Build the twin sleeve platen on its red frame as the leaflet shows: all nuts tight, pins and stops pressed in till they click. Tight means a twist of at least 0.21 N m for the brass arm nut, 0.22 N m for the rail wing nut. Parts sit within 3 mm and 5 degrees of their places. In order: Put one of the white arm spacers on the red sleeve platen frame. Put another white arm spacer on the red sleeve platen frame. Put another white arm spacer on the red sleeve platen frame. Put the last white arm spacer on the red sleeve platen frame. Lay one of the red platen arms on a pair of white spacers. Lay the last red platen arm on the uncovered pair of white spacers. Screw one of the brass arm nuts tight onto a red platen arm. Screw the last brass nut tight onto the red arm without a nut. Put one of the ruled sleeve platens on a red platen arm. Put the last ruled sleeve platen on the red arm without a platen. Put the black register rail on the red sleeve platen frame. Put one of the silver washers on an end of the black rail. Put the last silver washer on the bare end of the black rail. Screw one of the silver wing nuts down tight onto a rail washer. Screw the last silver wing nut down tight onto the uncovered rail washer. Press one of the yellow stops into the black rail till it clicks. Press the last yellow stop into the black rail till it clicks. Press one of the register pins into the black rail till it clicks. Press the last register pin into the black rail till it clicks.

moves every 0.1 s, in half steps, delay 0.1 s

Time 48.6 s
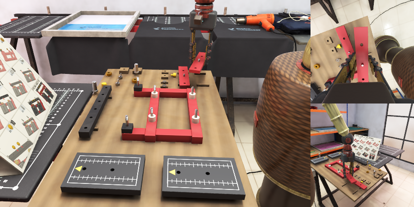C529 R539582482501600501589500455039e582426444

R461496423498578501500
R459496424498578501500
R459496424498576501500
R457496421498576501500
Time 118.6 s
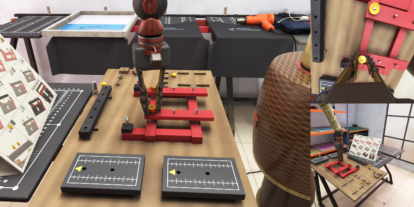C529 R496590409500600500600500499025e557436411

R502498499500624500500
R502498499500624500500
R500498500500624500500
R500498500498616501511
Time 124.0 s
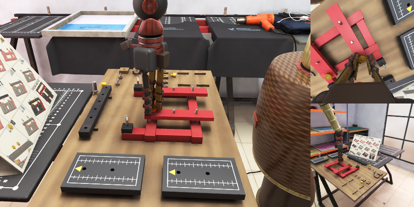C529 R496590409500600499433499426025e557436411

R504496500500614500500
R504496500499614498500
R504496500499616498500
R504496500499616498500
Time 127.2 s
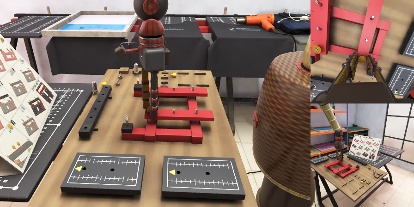C529 R496590409500600500522500403036e557436411

R501496502500450500500
R503496501500404500500
R503496501500382500500
R503498501500378500500
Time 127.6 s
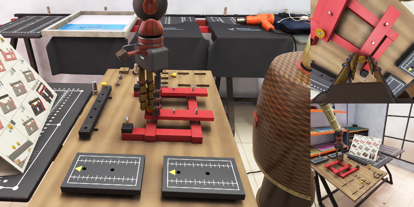C529 R496590409500600500572500430036e557436411

R501498502498376501500
R502496503498376501500
R502496503500378500500
R503496501500378500500
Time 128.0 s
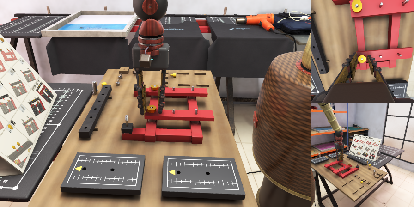C529 R496590409500600500599500512036e557436411

R503498501500376500500
R503496501500376500500
R501496502500378500500
R501496502498378501500
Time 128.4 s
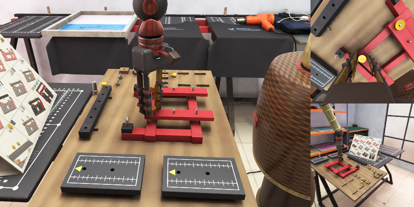C529 R496590409500600500552500585036e557436411

R504498502498378501500
R504498502500376500500
R503496501501376502500
R501496502500378500500
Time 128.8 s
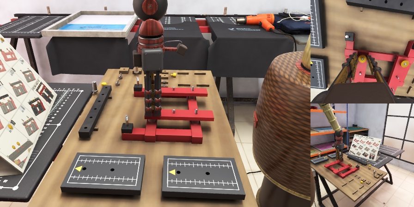C529 R496590409500600500466500594036e557436411

R503496501500378500500
R501498502500376500500
R503498501498376501500
R503496501498378501500
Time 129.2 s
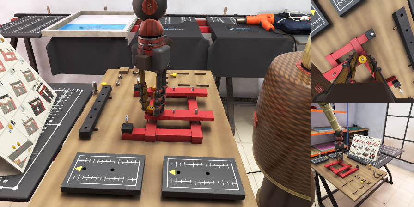C529 R496590409500600500405501532036e557436411

R504496502501378502500
R502496503501376502500
R501498502500376500500
R501496502500378500480
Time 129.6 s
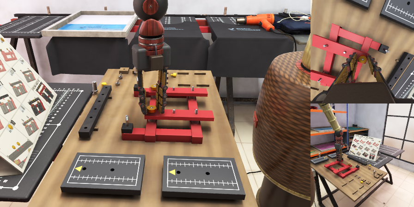C529 R496590409500600500416500446036e557436411

R503498501498378501500
R503496501498386501500
R503496501500426500500
hold
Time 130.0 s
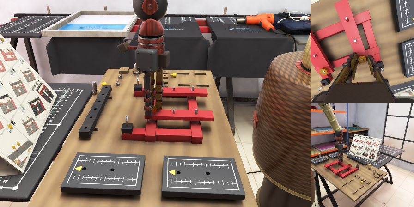C529 R496590409500600500476500403028e557436411

hold
hold
hold
hold
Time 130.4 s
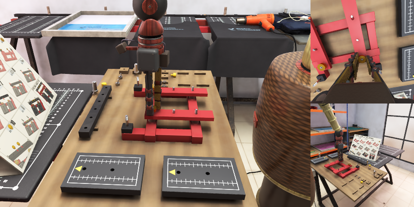C529 R496590409500600500478500403025e557436411

R504498502500550500500
R504498502500600500500
R504498502500622500500
R504498502500622500500
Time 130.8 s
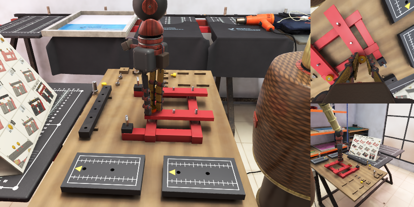C529 R496590409500600500428500430025e557436411

R504498502500622500500
R504498502500622500500
R504498502500624500500
R506498501500624500500
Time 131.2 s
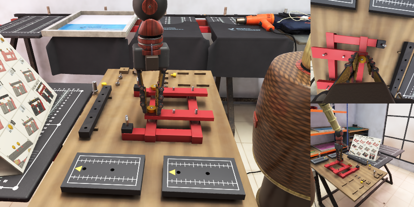C529 R496590409500600500401500512025e557436411

R506498501500622500500
R506498501499622498500
R506498501499624498500
R506498501499624498500
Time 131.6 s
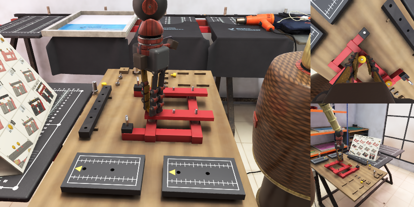C529 R496590409500600500448500585025e557436411

R504498500499624498500
R506498498499622498500
R506498498500622500500
R504498500500624500500
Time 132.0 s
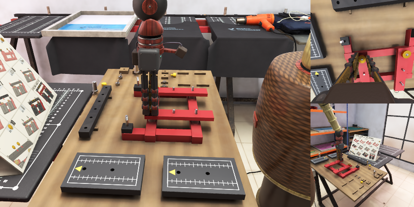C529 R496590409500600500534500594025e557436411

R504498500499624498500
R503498498499622498500
R503498498500622500500
R503498498500624500500
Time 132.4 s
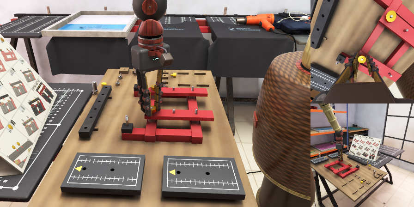C529 R496591409500600500595500532025e557436411

R503498498498624501500
R502498499498624501500
R502498499498622501500
R502498499500622500500
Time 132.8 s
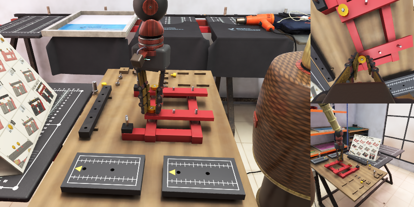C529 R496591409500600500584500446025e557436411

R503498501500624500500
R503498501500616500511
R503498501500574500500
hold
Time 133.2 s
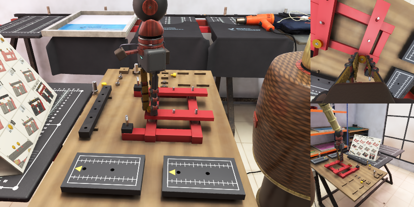C529 R496591409500600500524500403025e557436411

R503498501500504500500
R501496502
hold
R501496502498492501500
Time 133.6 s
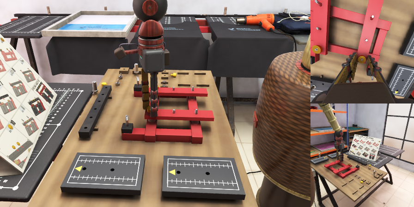C529 R496591409500600500522500402036e557436411

R503496501498454501500
R503496501500412500500
R503496501500390500500
R501498502500386500500
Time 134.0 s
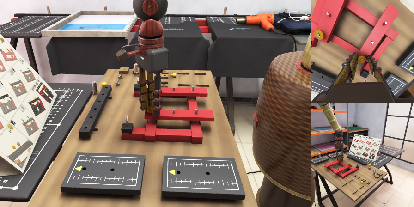C529 R496591409500600500568500427036e557436411

R502498503500384500500
R502496503498384501500
R503496501498386501500
R503496501500386500500
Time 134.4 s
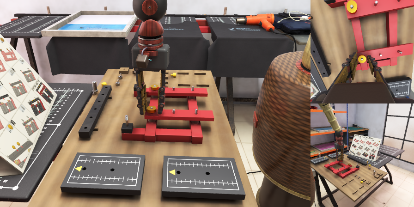C529 R496591409500600499600500502036e557436411

R503498501500386500500
R501498502500386500500
R502498503500386500500
R503496501498384501500
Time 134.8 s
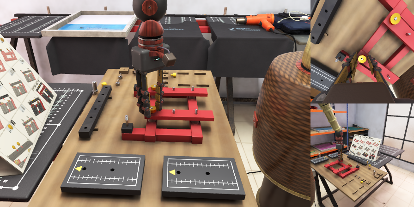C529 R496591409500600500566500575036e557436411

R503496501498386501500
R503496501500386500500
R502496503500386500500
R501496502500386500500
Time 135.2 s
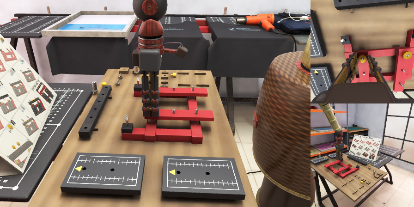C529 R496591409500600500488500599036e557436411

R501498502499386503500
R503498501499384503500
R504496502500384500500
R503496501500386500500
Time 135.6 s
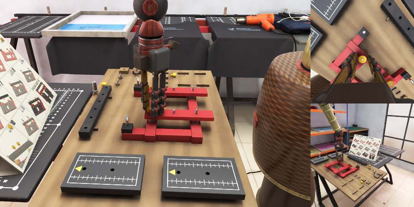C529 R496591409500600500418500557036e557436411

R503496501500386500500
R503498501500386500500
R501496502501386502500
R501496502498386501500
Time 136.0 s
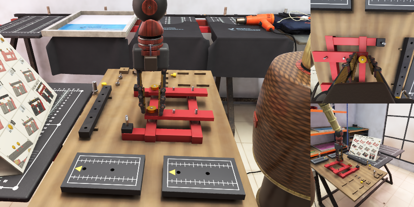C529 R496591409500600500402500478036e557436411

R503496501498386501500
R504498502500386500480
R504498502501384502500
R503496501500392500500
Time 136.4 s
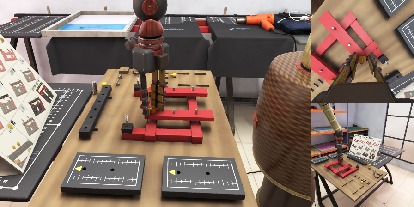C529 R496591409500600500451500413036e557436411

R503496501500432500500
hold
R501498502498496501500
hold
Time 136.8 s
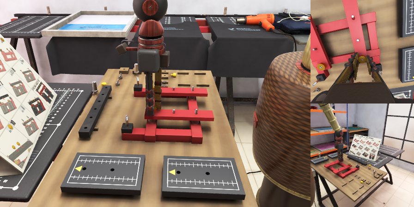C529 R496591409500600500479500402025e557436411

hold
hold
R501496502500546500500
R501496502500594500500
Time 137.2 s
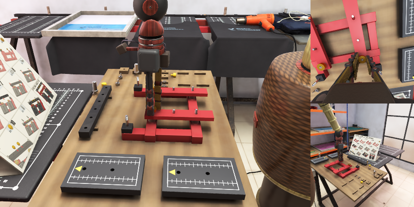C529 R496591409500600500468500405025e557436411

R501496502500614500500
R501496502500614500500
R501496502500614500500
R501496502500614500500
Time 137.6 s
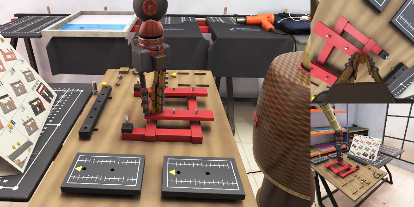C529 R496591409500600500408500460025e557436411

R504496502500614500500
R504496502500616500500
R504496502500616500500
R504496502500614500500
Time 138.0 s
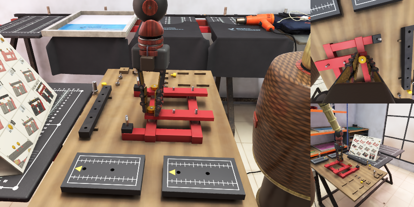C529 R496591409500600500409500541025e557436411

R504496502499614498500
R506496501499614498500
R506496501499614498500
R506496501499614498500
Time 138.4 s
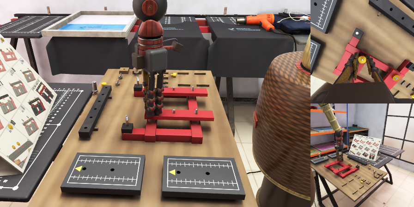C529 R496591409500600500469500595025e557436411

R506496501499616498500
R507496500499616498500
R507496500499614498500
R506498498499614498500
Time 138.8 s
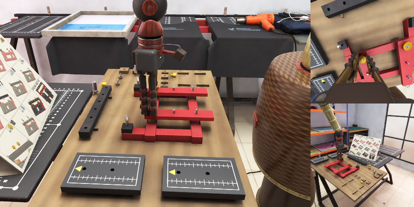C529 R496591409500600500550500587025e557436411

R506498498499616498500
R506498498499616498500
R506498498500614500500
R505498497500614500500
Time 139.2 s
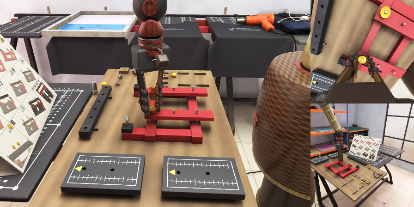C529 R496591410500600500598500521025e557436411

R503498498497614499500
R503498498497614499500
R503498498500616500500
R503498498500616500500
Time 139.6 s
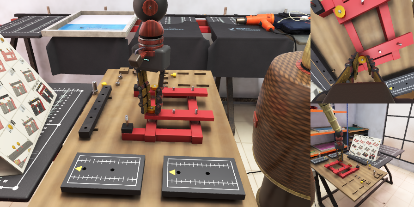C529 R496591409500600500581500442025e557436411

R502498499500614500500
R502498499498606501511
R502498499498568501500
R502496499500526500500
